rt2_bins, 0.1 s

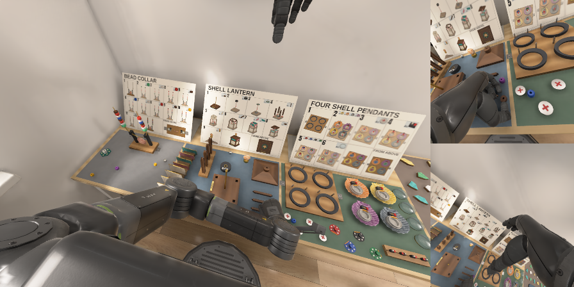R 437 -3 578, 0 0 -100, 100 0 0, 96, tips 15 -12 123, 21 106 124, 4 106 125, -13 107 122, -28 104 102. L 306 -159 1, 6 -24 -97, -96 -29 1, 13, tips 18 -27 107, 17 -66 107, 7 -44 74, -10 -40 66, -21 -39 60. Base. Head 15 49. Camera 71 19 657, 63 17 -76, 25 -97 0

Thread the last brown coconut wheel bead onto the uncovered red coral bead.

0 128 128 128 128 128 128 0 128 128 128 128 128 128 128 128 128 128 128 128 128 128 128 128 128 127 127 127 128 220 128 128 128 128 128 128 128 128 128 128 128 128 128 128 128 128 128 128 128 128
